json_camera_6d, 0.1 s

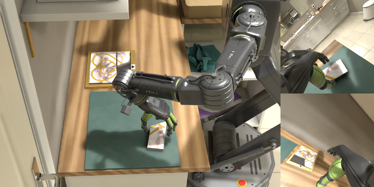R -4 -403 1493, 1 73 68, -100 -6 7, 96, tips 15 -12 123, 21 106 124, 4 106 125, -13 107 122, -28 104 102. L 58 124 1393, 2 74 67, -99 -7 11, 64, tips 15 -7 124, 24 -86 126, 6 -86 125, -10 -40 66, -21 -39 59. Base. Camera 1085, -1 -73 -68
{"right": {"position": [-0.004, -0.403, 1.493], "rotation": [-0.094, 0.678, -0.729, -0.996, -0.058, 0.074], "gripper": 0.096, "thumb": [0.015, -0.012, 0.123], "index": [0.021, 0.106, 0.124], "middle": [0.004, 0.106, 0.125], "ring": [-0.013, 0.107, 0.122], "little": [-0.028, 0.104, 0.102]}, "left": {"position": [0.058, 0.124, 1.393], "rotation": [-0.131, 0.666, -0.734, -0.991, -0.071, 0.112], "gripper": 0.064, "thumb": [0.015, -0.007, 0.124], "index": [0.024, -0.086, 0.126], "middle": [0.006, -0.086, 0.125], "ring": [-0.010, -0.040, 0.066], "little": [-0.021, -0.039, 0.059]}, "base": [0.000, 0.000, 0.000]}

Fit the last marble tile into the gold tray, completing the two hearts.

{"right": {"position": [-0.004, -0.403, 1.493], "rotation": [-0.094, 0.677, -0.730, -0.996, -0.059, 0.073], "gripper": 0.096, "thumb": [0.015, -0.012, 0.123], "index": [0.021, 0.106, 0.124], "middle": [0.004, 0.106, 0.125], "ring": [-0.013, 0.107, 0.122], "little": [-0.028, 0.104, 0.102]}, "left": {"position": [0.059, 0.128, 1.398], "rotation": [-0.130, 0.666, -0.734, -0.991, -0.071, 0.112], "gripper": 0.064, "thumb": [0.015, -0.007, 0.124], "index": [0.024, -0.086, 0.125], "middle": [0.006, -0.086, 0.125], "ring": [-0.010, -0.040, 0.066], "little": [-0.021, -0.039, 0.060]}, "base": [0.000, 0.000, 0.000]}
